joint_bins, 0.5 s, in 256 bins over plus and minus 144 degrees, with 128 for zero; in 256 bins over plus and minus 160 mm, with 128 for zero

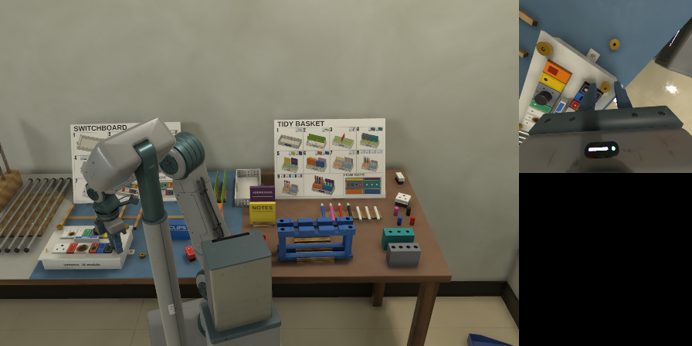R joints -33 10 12 118 -2 53 114, 348 277 73, 0 0 -100, -92 -38 0, 32. Torso joints 320. Base. Camera -884 161 1064, 81 -24 -54, -30 -95 -2

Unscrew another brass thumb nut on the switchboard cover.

130 128 131 128 128 128 107 0 128 128 128 128
